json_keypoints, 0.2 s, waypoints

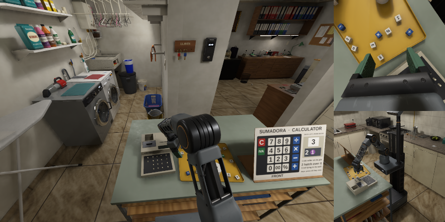R 466 33 99, -27 -48 -83, -87 48 1, 78. Base. Camera 27 159 702, 82 -7 -57, -9 -100 0
{"arm": {"points": [498.6, 91.0, 199.1, 508.7, 9.4, 98.8, 422.6, 57.2, 99.7]}, "base": [0.0, 0.0, 0.000]}

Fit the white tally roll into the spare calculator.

{"arm": {"points": [490.4, 38.3, 181.2, 474.7, -57.6, 95.2, 398.3, 4.6, 96.3]}}
